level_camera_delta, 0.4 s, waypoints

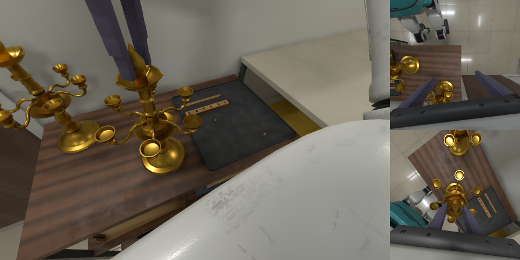R -107 148 269, 0 100 0, 31 0 95, 45. L -422 153 109, 0 100 0, -85 0 -53, 128. Base. Head -32 52. Camera 477, 0 78 62, 100 0 0

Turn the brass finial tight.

R500500500500501500464 L500500500 B500500500 E500500
